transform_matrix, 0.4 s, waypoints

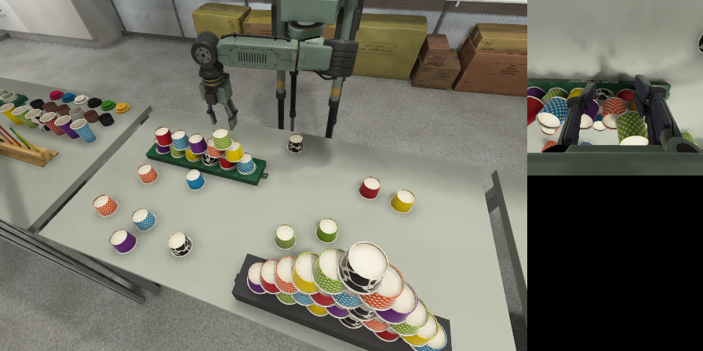R 647 -179 960, 1 0 -100, -3 100 0, 62. Base. Camera 1234 217 1517, -57 -26 -78, -33 94 -7
matrix: -1.000 -0.026 0.006 0.647 -0.026 1.000 -0.002 -0.179 -0.006 -0.003 -1.000 0.960; gripper: 0.062
base: 0.000 0.000 0.000

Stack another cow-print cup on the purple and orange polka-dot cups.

matrix: -0.880 -0.475 -0.002 0.624 -0.475 0.880 -0.005 -0.113 0.004 -0.004 -1.000 0.943
